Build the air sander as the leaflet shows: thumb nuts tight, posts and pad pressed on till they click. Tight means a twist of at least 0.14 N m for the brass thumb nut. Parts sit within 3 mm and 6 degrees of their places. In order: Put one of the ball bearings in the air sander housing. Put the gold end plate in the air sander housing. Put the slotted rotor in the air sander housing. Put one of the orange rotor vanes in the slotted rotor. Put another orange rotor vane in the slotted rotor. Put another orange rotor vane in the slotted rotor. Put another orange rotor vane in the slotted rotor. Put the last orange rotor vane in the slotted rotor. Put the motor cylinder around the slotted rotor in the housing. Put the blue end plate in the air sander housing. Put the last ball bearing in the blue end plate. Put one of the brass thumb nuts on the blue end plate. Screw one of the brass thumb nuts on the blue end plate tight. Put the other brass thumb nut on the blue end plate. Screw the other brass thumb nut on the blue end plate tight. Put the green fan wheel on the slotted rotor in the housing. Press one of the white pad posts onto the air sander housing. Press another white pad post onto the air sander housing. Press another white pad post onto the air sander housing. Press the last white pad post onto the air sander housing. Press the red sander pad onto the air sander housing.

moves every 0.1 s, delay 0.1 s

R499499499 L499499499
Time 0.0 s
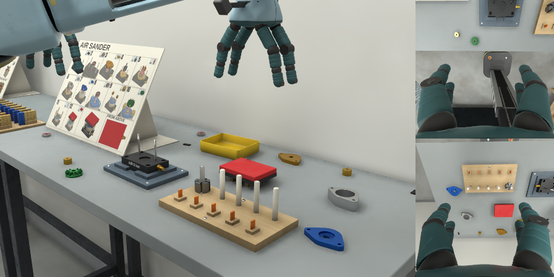C517 R519531440500600500429500571112t519434631i519566631m481566631r481434631e511486364 L422531471500600500571500429112t519566631i519434631m481434631r481566631e350488492

R499498499 L499498499
R499493499e500494502 L499493499e501494500
R500486499e500487501 L500486499e501487500
R500478498e500479501 L500478499e502478500
R500472498e499474501 L500472498e502474500
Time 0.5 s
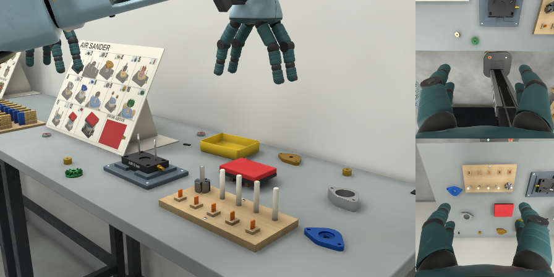C517 R519528440500600500429500571112t519434631i519566631m481566631r481434631e511483364 L422528471500600500571500429112t519566631i519434631m481434631r481566631e350484492

R499468498e499472502 L499468498e502472500
R499468499e499472502 L499468498e502472500
R499470499e499472502 L499470499e501472500
R499473499e500474502 L500473499e501473500
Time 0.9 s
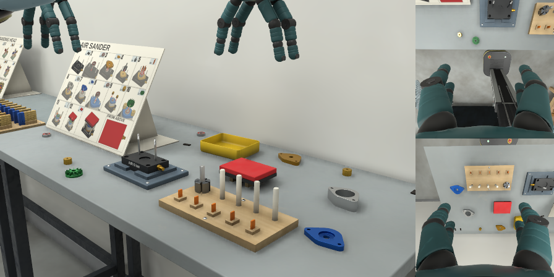C517 R519518439500600500429500571112t519434631i519566631m481566631r481434631e511474364 L422518471500600500571500429112t519566631i519434631m481434631r481566631e350475492

R499473499e500474502 L500473499e501473500
R499473499e500474502 L500473499e501473500
R499472499e500473502 L499472499e501473500
R499472498e500472501 L499472499e501473500
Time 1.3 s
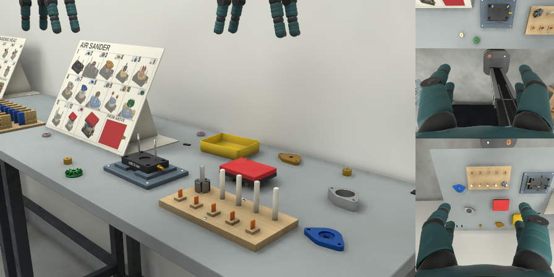C517 R519509440500600500429500571112t519434631i519566631m481566631r481434631e511465364 L422509471500600500571500429112t519566631i519434631m481434631r481566631e350466492

R499472498e500473501 L499472499e501473500
R500473498e500474501 L499473499e501473500
R500473499e500474502 L499473498e501473500
R500472499e499472502 L499472498e501472500
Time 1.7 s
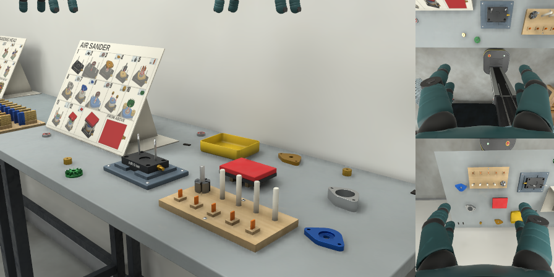C517 R519500439500600500429500571112t519434631i519566631m481566631r481434631e511456364 L422500471500600500571500429112t519566631i519434631m481434631r481566631e350457492

R499472499e499473502 L500473498e501473500
R499474499e500475502 L500474499e502475500
R499479498e501477501 L499479499e501476501
R499486499e501483501 L499485499e501481500
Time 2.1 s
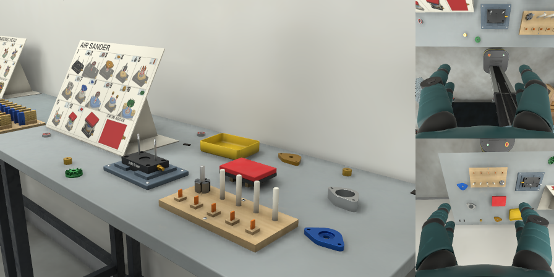C517 R519492440500600500429500571112t519434631i519566631m481566631r481434631e511447364 L422492471500600500571500429112t519566631i519434631m481434631r481566631e350449492

Le500488500
hold
hold
hold
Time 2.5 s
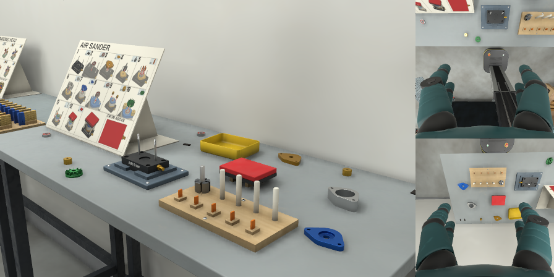C517 R519489440500600500429500571112t519434631i519566631m481566631r481434631e511445364 L422489471500600500571500429112t519566631i519434631m481434631r481566631e349446492

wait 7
R499499498
hold
hold
hold
hold
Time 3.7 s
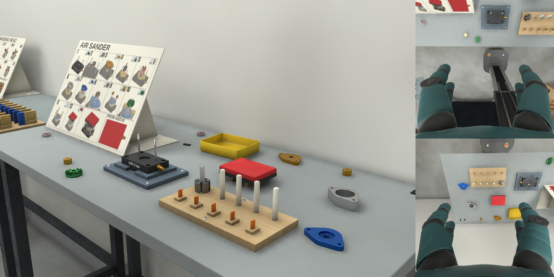C517 R519489440500600500429500571112t519434631i519566631m481566631r481434631e511445364 L422489471500600500571500429112t519566631i519434631m481434631r481566631e349446492

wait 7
R497505493
R493512486
R488523475
R484531466
R480538459
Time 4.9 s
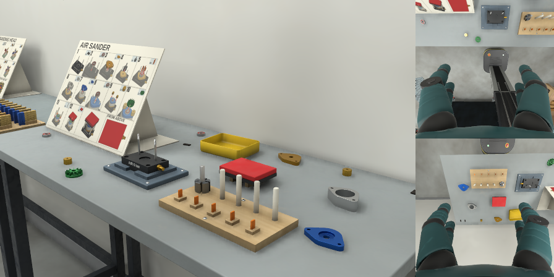C517 R517494435501600500429500571112t519434631i519566631m481566631r481434631e514447357 L422489471500600499571500429112t519566631i519434631m481434631r481566631e349446492

R479541455
R479538458
R482534464
R485525473
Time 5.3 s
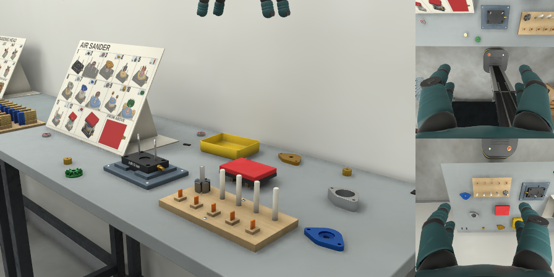C517 R511506422501600501429500571112t519434631i519566631m481566631r481434631e516453344 L422489471500600499571500429112t519566631i519434631m481434631r481566631e349446492

R490518481
R493510488
hold
hold
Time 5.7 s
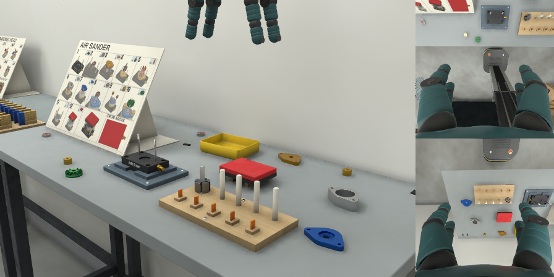C517 R507512416500600500429500571112t519434631i519566631m481566631r481434631e516455339 L422489471500600499571500429112t519566631i519434631m481434631r481566631e349446492

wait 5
R499499499
hold
hold
B502500500
B508501500
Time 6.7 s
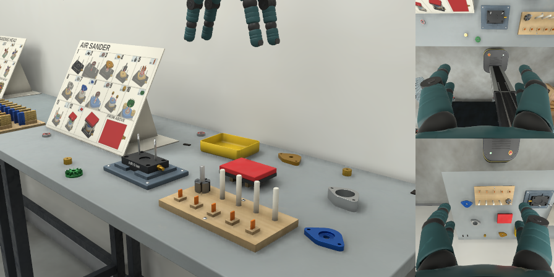C517 R507513415500600500429500571112t519434631i519566631m481566631r481434631e516455339 L422489471500600500571500429112t519566631i519434631m481434631r481566631e350446492

B516502500
B525504500
B534505500
B541505500
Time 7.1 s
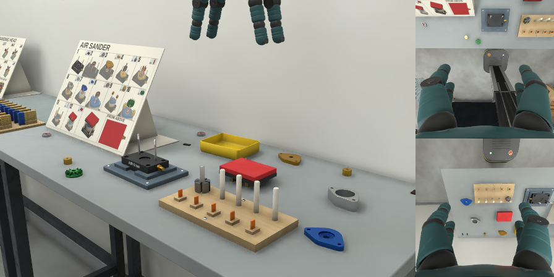C517 R511512421500600500429500571112t519434631i519566631m481566631r481434631e522455347 L426489476500600500571500429112t519566631i519434631m481434631r481566631e356446500

B546506501
B550507501
B554507500
B555507500
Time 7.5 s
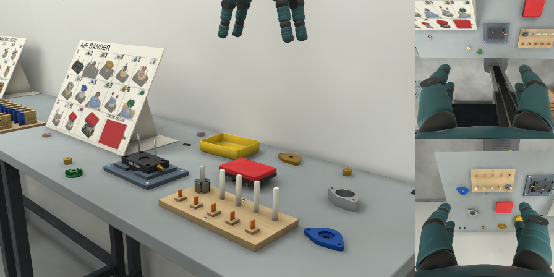C517 R524513438500600500429500571112t519434631i519566631m481566631r481434631e534455364 L439489493500600500571500429112t519566631i519434631m481434631r481566631e368446516

B554507500
B552507501
B550506501
B545506500
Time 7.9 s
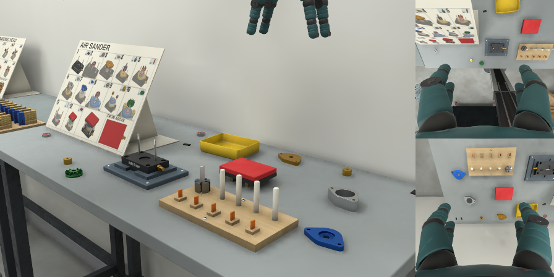C517 R538513456500600500429500571112t519434631i519566631m481566631r481434631e548455381 L452489511500600499571500429112t519566631i519434631m481434631r481566631e381446533

B539505500
B531504500
B523503500
B514502500
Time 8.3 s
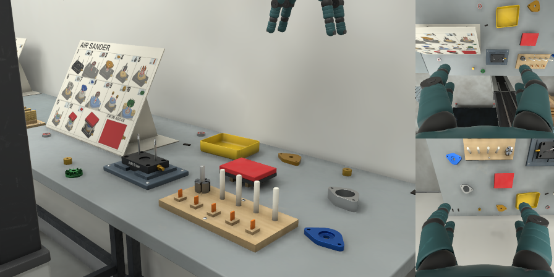C517 R547513468500600500429500571112t519434631i519566631m481566631r481434631e556455391 L462489523500600499571500429112t519566631i519434631m481434631r481566631e389446544

B506501500
hold
hold
hold
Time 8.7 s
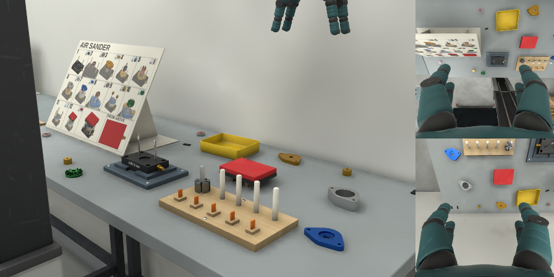C517 R548512469500600500429500571112t519434631i519566631m481566631r481434631e557455393 L463489525500600500571500429112t519566631i519434631m481434631r481566631e390446545

hold
L502501501t500499500i500501500m500501500r500499500
L506506500t500488500i500512500m500512500r500488500
L512512498
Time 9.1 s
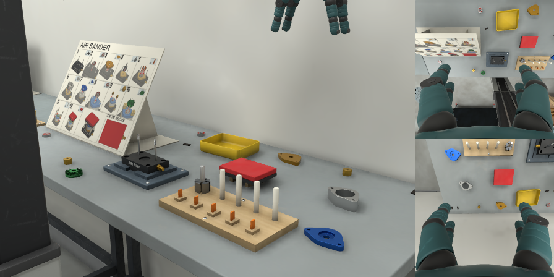C517 R548513469500600500429500571112t519434631i519566631m481566631r481434631e557455393 L463489525500600499571500429112t519565631i519435631m481435631r481565631e391446545

L523522496500501500500t500489500i500511500m500511500r500489500
L534531496500503500500t500489500i500511500m500511500r500489500
L543542499500510500500t500489500i500511500m500511500r500489500
L549551503500519499500t500489500i500511500m500511500r500489500
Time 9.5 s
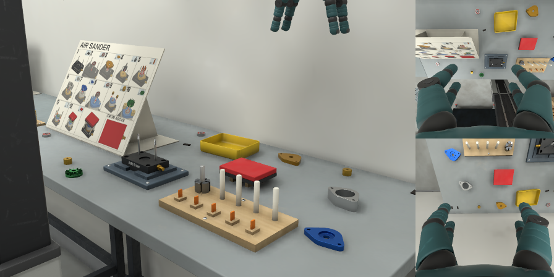C517 R548512469500600500429500571112t519434631i519566631m481566631r481434631e557455393 L471497524499600499570500428084t519549631i519449631m481449631r481551631e401447547

L546561512500530499500t500489500i500511500m500511500r500489500
L539568522500539498500t500489500i500511500m500511500r500489500e536525501
L528573533500546498500t500489500i500511500m500511500r500489500e523528501
L518574541501550498500t500488500i500511500m500511500r500489500
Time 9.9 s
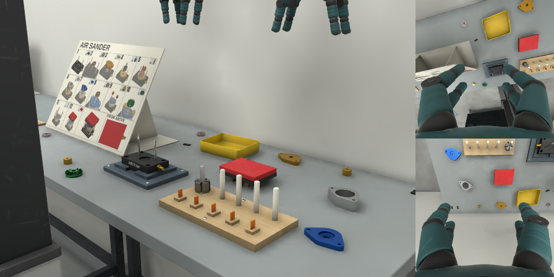C517 R548513469500600500429500571112t519434631i519566631m481566631r481434631e557455393 L486516529498600498542499409058t519536631i519462632m481462632r481538632e414455548

L510574547501553498500t500495500i500512500m500512500r500488500
L505573551501554498500t500494500i500505500m500505500r500495500
L502572553501553498500i500506499m500506499r500494499
L501572554501551498500t500490498i500512497m500512497r500488497
